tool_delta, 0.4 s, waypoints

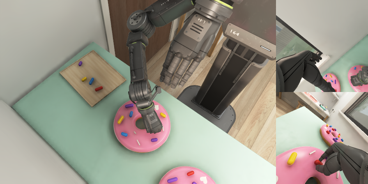R 72 818 289, 0 100 0, 50 0 -87, 5, tips 12 26 104, 14 49 105, 6 38 53, -8 36 47, -19 35 42. L 89 359 272, 0 100 0, 63 0 77, 81, tips 13 10 103, 18 -89 104, 3 -90 105, -11 -90 102, -24 -88 86. Base. Camera 1683, 1 87 49, 100 -1 0

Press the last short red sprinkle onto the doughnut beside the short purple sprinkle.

R488449469500500537507t501496500i499506500m500500503r500499501l501498502 L500501499 B500500500
